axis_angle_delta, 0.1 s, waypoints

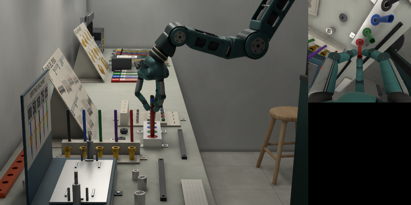R 186 491 138, 0 0 -100, -38 -93 -1, 16, tips 0 -16 153, 14 8 153, -14 8 153. Base. Camera -1228 1226 564, 86 -45 -25, -46 -89 1

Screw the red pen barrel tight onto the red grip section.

position: 0.0 0.0 0.0; rotation: 0.03 0.30 0.95 1.5; gripper: 0.7; thumb: 0.0 0.5 0.0; index: -0.5 -0.3 0.0; middle: 0.5 -0.3 0.0
base: 0.0 0.0 0.0
